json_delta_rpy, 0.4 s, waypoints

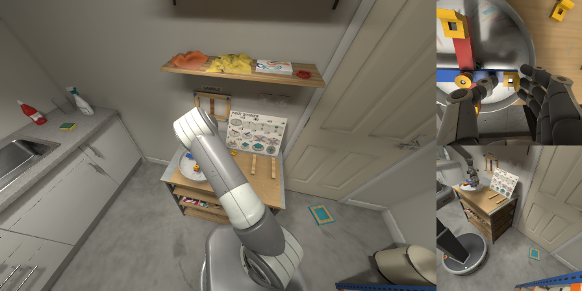R 632 128 962, -5 -6 -100, -31 -95 7, 43, tips 0 -35 176, 30 30 178, 0 31 178, -30 30 178. Base. Camera 19 150 1758, 67 -6 -74, -9 -100 0

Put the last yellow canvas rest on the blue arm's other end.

{"arm": {"position": {"x": 13.8, "y": -22.7, "z": 29.5}, "rotation": {"roll": -0.1, "pitch": -0.5, "yaw": 0.0}, "grip": 0.21, "thumb": {"thumb_x": 0.0, "thumb_y": 3.4, "thumb_z": 0.3}, "index": {"index_x": 0.0, "index_y": -0.7, "index_z": 0.3}, "middle": {"middle_x": 0.0, "middle_y": -1.9, "middle_z": 0.3}, "ring": {"ring_x": 0.0, "ring_y": 0.4, "ring_z": 0.1}}}
